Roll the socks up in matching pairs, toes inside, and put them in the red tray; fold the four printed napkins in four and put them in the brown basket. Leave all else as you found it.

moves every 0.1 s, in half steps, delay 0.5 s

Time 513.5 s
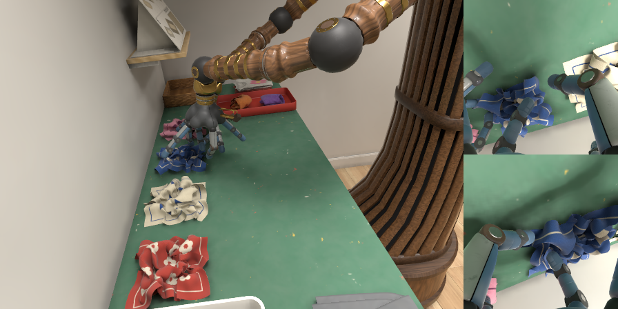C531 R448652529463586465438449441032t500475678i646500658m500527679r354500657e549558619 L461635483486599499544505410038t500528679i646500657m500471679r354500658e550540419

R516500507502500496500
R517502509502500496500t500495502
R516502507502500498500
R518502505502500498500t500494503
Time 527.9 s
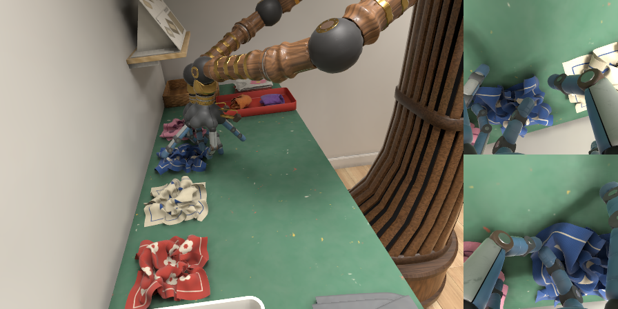C531 R452652531495600496427494432000t500488675i616500677m500508673r384500677e533543593 L461635483486599499544505411038t500528679i646500657m500471679r354500658e550540419

hold
hold
hold
hold
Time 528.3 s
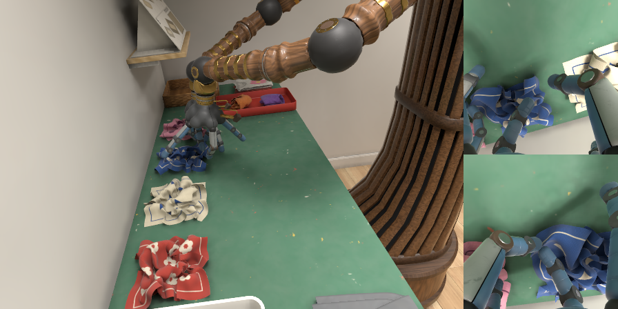C531 R453651531493600494427491432000t500488675i616500677m500508673r384500677e534544598 L462635483486599499544505411038t500528679i646500657m500471679r354500658e550540419

hold
hold
hold
hold
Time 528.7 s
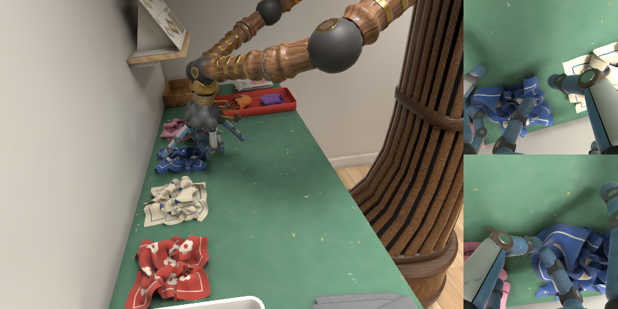C531 R453651531493600494427491432000t500489675i616500677m500508673r384500677e534544598 L461635483486599499544505411038t500528679i646500657m500471679r354500658e550540419

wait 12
R506492508500498500500 L502504502506494504500
R511486513500496500500 L500512502512488505500t500494497i498500502m500509496r502500502
R513484517 L502514502512486505500t500498500i499500500m500502500r500499500
R513486517500496500500 L502514502512486505500t500495498i499500501m500508497r501500501
R511486515 L500514502514486505500t500488494i496500503m500518491r506500505e516520495
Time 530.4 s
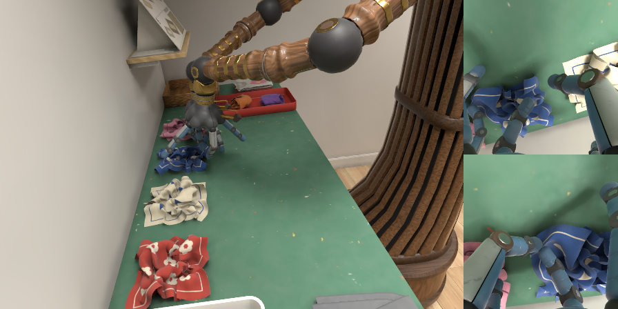C531 R453651531493600494427491432000t500489675i616500677m500508673r384500677e534544598 L461635483486599499544505411038t500528679i646500657m500471679r354500658e550540419

R511486515500496500500 L500516502514486505500t500499500i503500497m500502500r499500500e516520495
R511486517 L500514502514486505500t500495498i500500499m500507497r504500503
R511486517498498500500 L502514502514486505500t500508505i504500497m500488507r496500497
R511486515498496500500 L502514504514486507500t500506503
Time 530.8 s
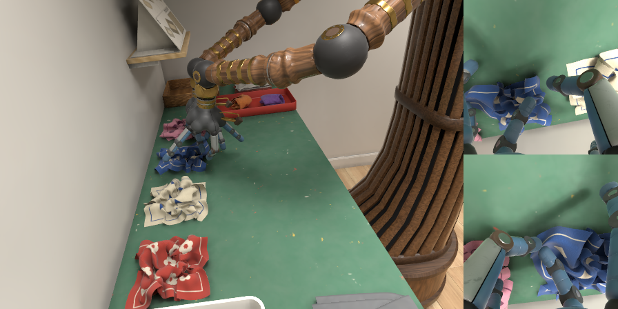C531 R455648534493600494429491430000t500489675i616500677m500508673r384500677e535543604 L461637484483598505552513415031t500525678i644500659m500475677r355500658e554545416

R511486517500496500500 L500514502512486507500m500490504
R511486515500496500500 L502514502512486505500m500496501
R511486515 L502514502514486505500
R511486515500498500500e499492510 L502516502514486505500
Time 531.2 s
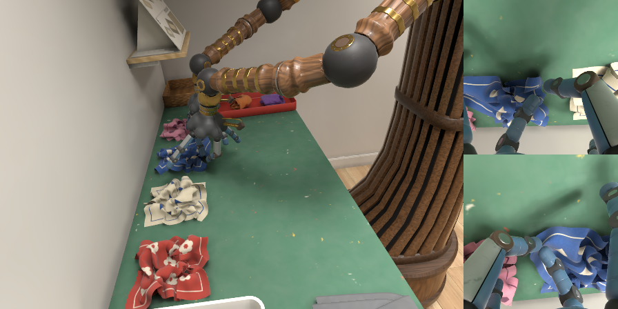C531 R457646537493600493431490429000t500489675i616500677m500508673r384500677e536543610 L460641484479597514560524424016t500519675i643500659m500484674r358500661e559550414

R511488515500496500500e499490510 L500514502512488505500
R507492510 L500506502508492503500
hold
hold
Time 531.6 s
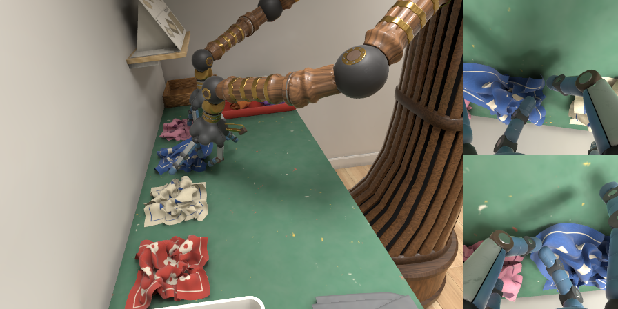C531 R459643541493599493433490427000t500489675i616500677m500508673r384500677e538542615 L460645485473594521567534434032t500526679i646500657m500474679r354500658e565556412

hold
hold
hold
L504498502
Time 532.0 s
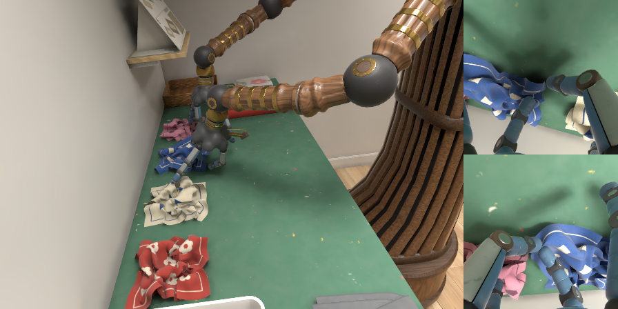C531 R460641543493599492434490425000t500489675i616500677m500508673r384500677e538541618 L460647485469592526571540442033t500526679i646500657m500474679r354500658e568559412

hold
hold
hold
R502496504500496500500 L504502502504496506500t500495500m500505500
R502496506500490500500 L506506506509494511500
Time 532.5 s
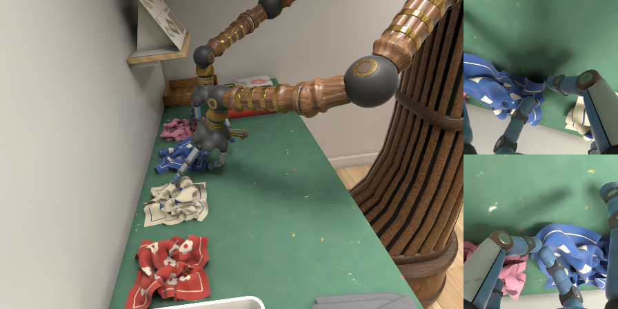C531 R460641543493599492434490425000t500489675i616500677m500508673r384500677e538541618 L460647486469591526570540442033t500526679i646500657m500474679r354500658e568560412

R502494506500488500500 L508510507509494513500t500495500m500505500
R502494506500488500500 L506508508509494513500t500497499i499500501m500505498
R502496506500490500500 L504508506509492513500t500490495i496500503m500516492r503500503
R502496506500490500500 L504508508509492515500t500497499i499500500m500505498r501500500e530526502
R502496506500488500500 L506510508511494515500t500493497i497500502m500510495r503500503e530526502
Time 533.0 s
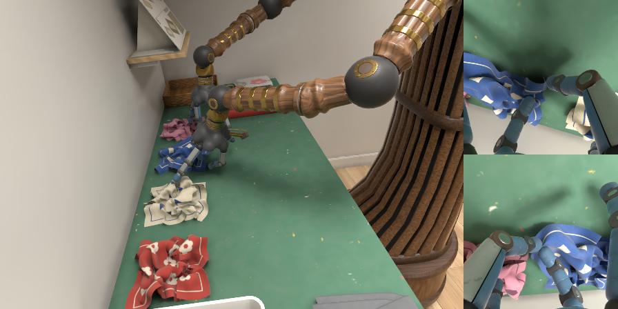C531 R460641544493599492436490424000t500489675i616500677m500508673r384500677e538541618 L460648486466590527570543444028t500523679i646500657m500476679r354500658e571562411

R502496506500490500500 L506508508509494513500t500505503i503500497m500492504r498500498
R502496504500494500500 L500504506i503500498m500492504
L492502506502498502500
L490502505r497500497
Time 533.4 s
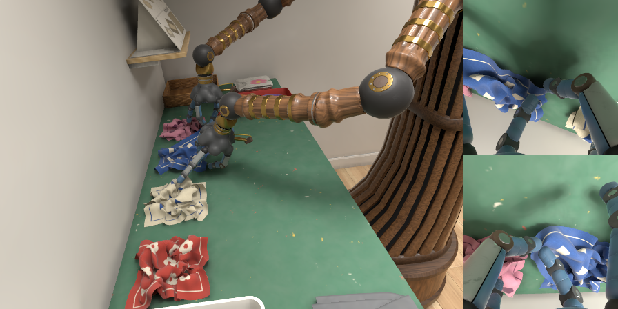C531 R460640545494599492443490419000t500489675i616500677m500508673r384500677e538540619 L460650488456584531568554451009t500515676i643500660m500487675r355500659e579569411

L490500505r496500496
L490500505
L492500504
L492500502
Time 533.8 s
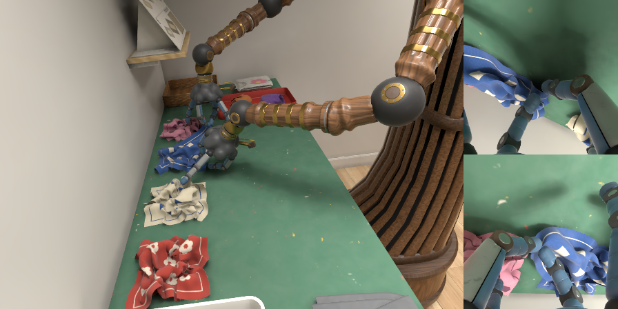C531 R460640546495599491448490415000t500489675i616500677m500508673r384500677e538540620 L460651489449579534566561456017t500519678i646500657m500482678r357500660e583572412

L490500503
hold
hold
hold
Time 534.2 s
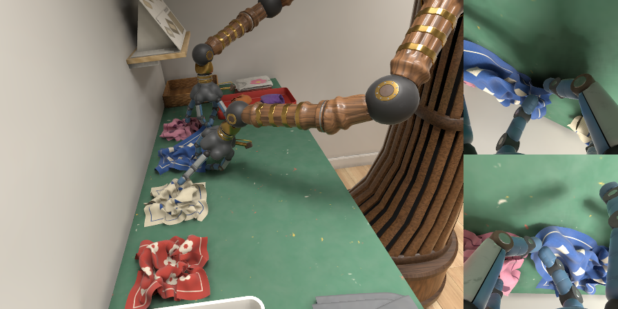C531 R460640546495599491448490415000t500489675i616500677m500508673r384500677e538540620 L457652490449579534566561456020t500519679i646500657m500480678r357500660e580572414

hold
hold
Lt500498500m500502500r497500497
Lt500495500m500504500
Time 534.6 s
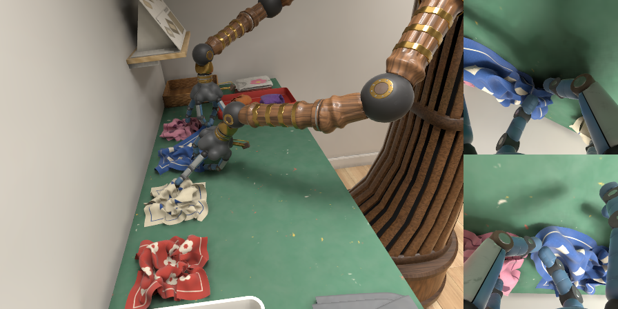C531 R460640546495599491448490415000t500489675i616500677m500508673r384500677e538540620 L456652491449579534566561456020t500519679i646500657m500480678r357500660e579571415

hold
Lt500495500m500505500
Lt500495500m500505500
Lt500495500m500505500
Lt500495500m500505500
Lt500495500m500505500
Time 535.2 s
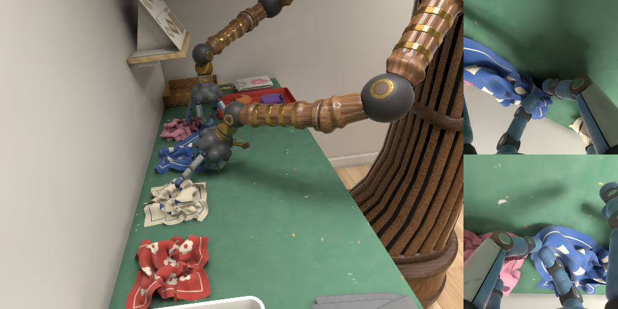C531 R460640546495599491448490415000t500489675i616500677m500508673r384500677e538540620 L456652491449579534566561456013t500515679i646500657m500483679r358500661e579571415

Lt500494500m500506500
Lt500493500m500508501
Lt500493499m500510499
Lt500491497m501513495
